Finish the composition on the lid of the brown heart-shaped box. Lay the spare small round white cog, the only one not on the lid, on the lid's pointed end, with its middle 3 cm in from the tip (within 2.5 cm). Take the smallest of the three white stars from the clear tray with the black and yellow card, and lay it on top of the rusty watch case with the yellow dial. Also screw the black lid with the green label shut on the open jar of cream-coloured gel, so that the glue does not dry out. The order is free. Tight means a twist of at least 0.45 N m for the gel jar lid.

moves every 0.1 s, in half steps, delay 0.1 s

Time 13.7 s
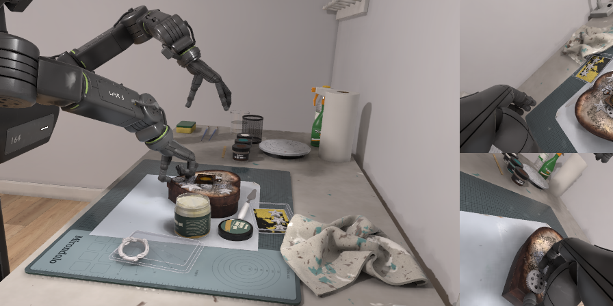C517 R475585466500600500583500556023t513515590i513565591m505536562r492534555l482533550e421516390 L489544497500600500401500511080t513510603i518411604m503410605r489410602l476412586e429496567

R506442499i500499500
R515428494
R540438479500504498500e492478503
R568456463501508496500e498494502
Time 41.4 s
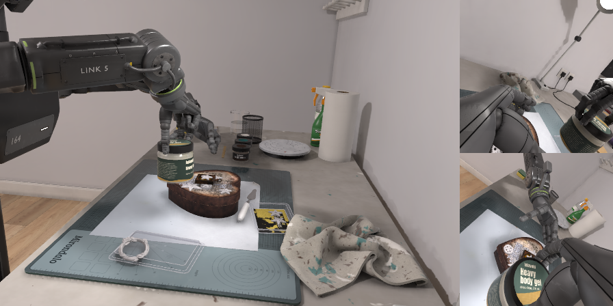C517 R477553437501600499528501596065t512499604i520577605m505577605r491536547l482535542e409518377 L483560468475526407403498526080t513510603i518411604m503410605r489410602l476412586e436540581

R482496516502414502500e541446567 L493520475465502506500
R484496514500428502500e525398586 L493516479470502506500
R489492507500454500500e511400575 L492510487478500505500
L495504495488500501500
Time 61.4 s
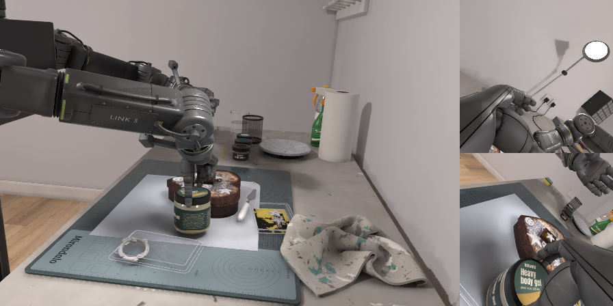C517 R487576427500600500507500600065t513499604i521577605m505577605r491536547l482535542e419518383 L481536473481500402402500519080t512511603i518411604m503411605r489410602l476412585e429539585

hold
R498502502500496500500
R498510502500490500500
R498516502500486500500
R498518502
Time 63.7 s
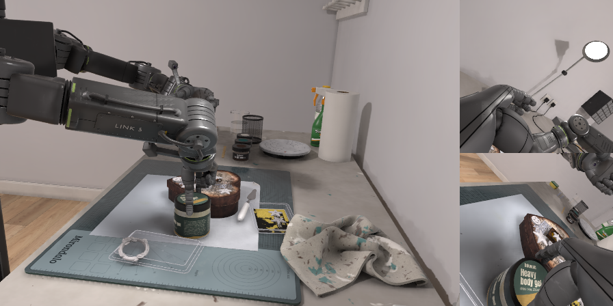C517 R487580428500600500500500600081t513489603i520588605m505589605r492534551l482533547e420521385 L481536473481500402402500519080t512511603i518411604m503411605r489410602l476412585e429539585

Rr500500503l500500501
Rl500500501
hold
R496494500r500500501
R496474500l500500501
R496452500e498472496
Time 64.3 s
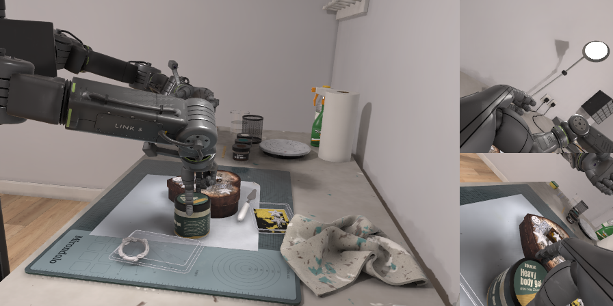C517 R487580428500600500500500600081t513489603i520588605m505589605r492534555l482533549e420521385 L481536473481500402402500519080t512511603i518411604m503411605r489410602l476412585e429539585

R496434497500504500500
R491426493500508500500
R480426484500522500500
R469428476500534500500
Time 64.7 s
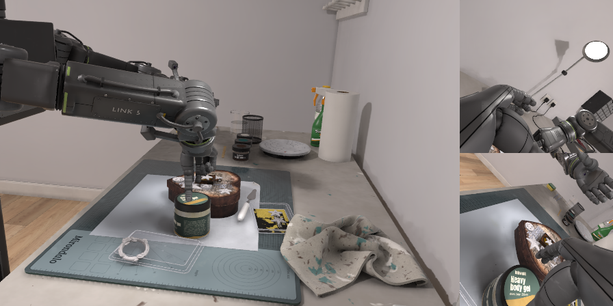C517 R487571427500600500502500600081t513489603i520588605m505589605r492534556l482533550e419516383 L481536473481500402402500519080t512511603i518411604m503411605r489410602l476412585e429539585

R462430468500544500500
R457432465500548500500
R457434465500550500500e429462448
R460436467502548500500e430464454
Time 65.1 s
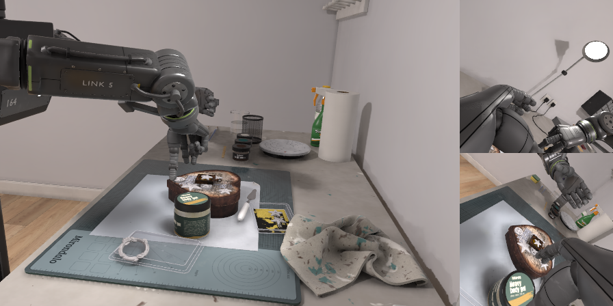C517 R482559422501600500524500597081t513489603i520588605m505590605r492534556l482533550e409510374 L481536473481500402402500519080t512511603i518411604m503411605r489410602l476412585e429539585

R464444470502542502500
R471454475502534502500
R480472484500522502500
hold
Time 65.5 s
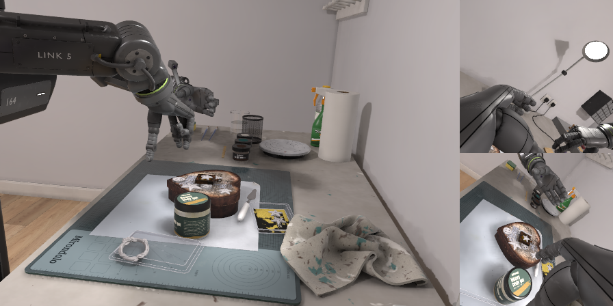C517 R476550417500600500547500588081t513489603i520588605m505590605r492534556l482533550e398505367 L481536473481500402402500519080t512511603i518411604m503411605r489410602l476412585e429539585

L498500502
hold
hold
hold
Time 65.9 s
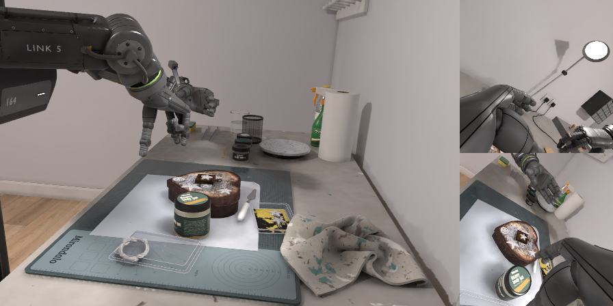C517 R475548416500600500551500586081t513489603i520588605m505590605r492534556l482533550e396504366 L481536473481500402402500519080t512511603i518411604m503411605r489410602l476412585e429539585

hold
hold
hold
hold
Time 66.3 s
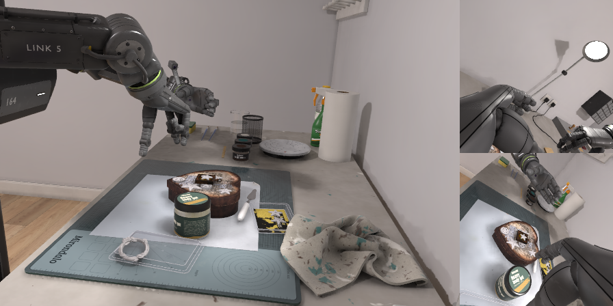C517 R475548416500600500551500586081t513489603i520588605m505590605r492534556l482533550e396504366 L481536473481500402402500519080t512511603i518411604m503411605r489410602l476412585e429539585

hold
hold
hold
hold
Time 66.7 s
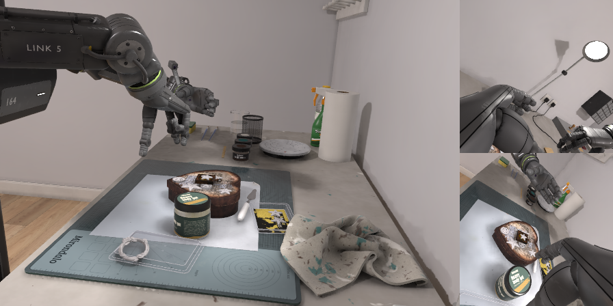C517 R475548416500600500551500586081t513489603i520588605m505590605r492534556l482533550e396504366 L481536473481500402402500519080t512511603i518411604m503411605r489410602l476412585e429539585

done
